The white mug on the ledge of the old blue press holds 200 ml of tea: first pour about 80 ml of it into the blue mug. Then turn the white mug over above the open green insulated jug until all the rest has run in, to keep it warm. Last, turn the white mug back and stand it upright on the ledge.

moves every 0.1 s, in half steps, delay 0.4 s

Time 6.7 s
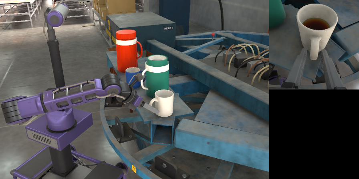C525 R515635483565566539552500414032e388613452

hold
R498492500
R494484502
R484470507500496498500
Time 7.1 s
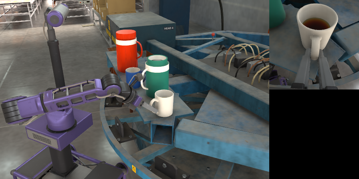C525 R515635483565566539552500414013e388613452

R469462512500492498500
R447456519502488498500e470508500
R431456526500484498500e462514500
R420460533500478498500e458514503
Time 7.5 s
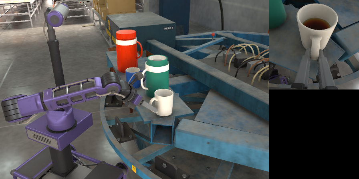C525 R515634483564567539552500415013e388611452

R414464541498476500500e458510505
R413464547496476502500e464504506
R419464555492476504500e472496508
R430462562490476505500e479468519
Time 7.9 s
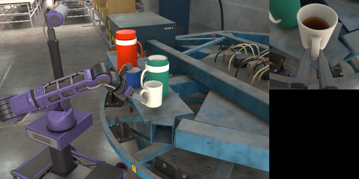C525 R503625488560567544561499420013e383612453

R442462572486476505500e484444531
R463460580482478505500
R483460583480482507500
R501460584478486507500
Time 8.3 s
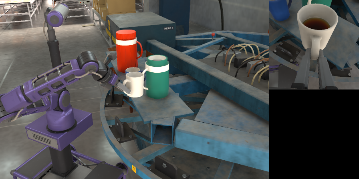C525 R485618498549571551574497433013e375612454

R513464579476490505500e551424543
R520468571474492506500e555428549
R522474557476494505500
R518482539480494505500
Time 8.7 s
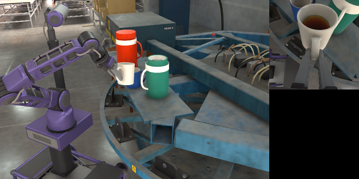C525 R478611515537581546583493445013e376598461

R514486525484496503500
R507492510488498501500
R502494504494498498500
R500496500
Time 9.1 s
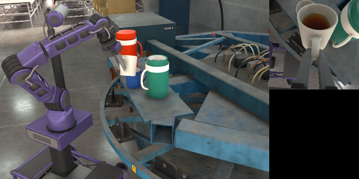C525 R482605529530590531587487452013e388581472

hold
hold
hold
hold
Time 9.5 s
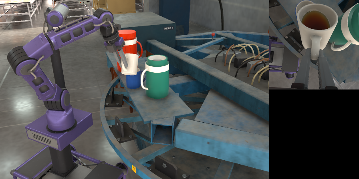C525 R484604531528593524588485455013e392576478

hold
hold
hold
hold
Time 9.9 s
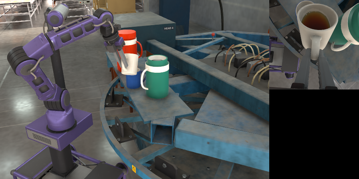C525 R483604531528593524588485455013e392576478

hold
hold
hold
R500500502496500500500
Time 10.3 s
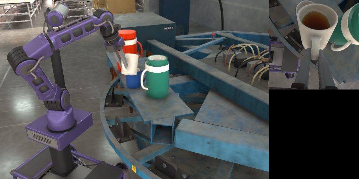C525 R483604531528593524588485455013e392576478

R500502504488500503500
R498502506480500505500
R498502504474500506500
R500498504472500506500
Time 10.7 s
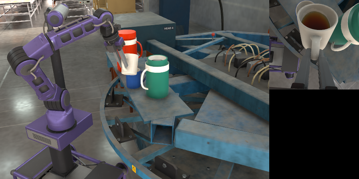C525 R483604531528593524588485455013e392576478

R500494504472500504500
R500490506472500504500
R500488506472500506500
R502486508476500505500
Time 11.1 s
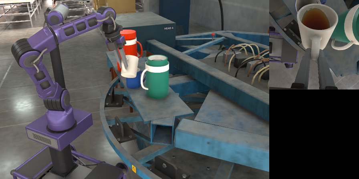C525 R483605532524597507589481458013e394570485

R502488506482500503500
R500490502488500501500
R500492502492500500500
R500492504494500500500
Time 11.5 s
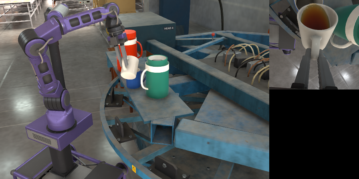C525 R484604533520597486590477463013e397564497

R500494504492500500500
R500494504492500500500
R500494504492500500500
R500494502494500500500
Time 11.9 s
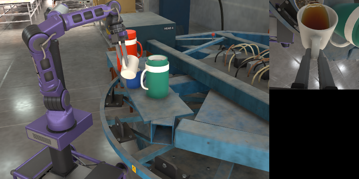C525 R484602534518596477590475465013e398561504

R500492504494500502500
R500492502492500502500
hold
R500504496512500495500
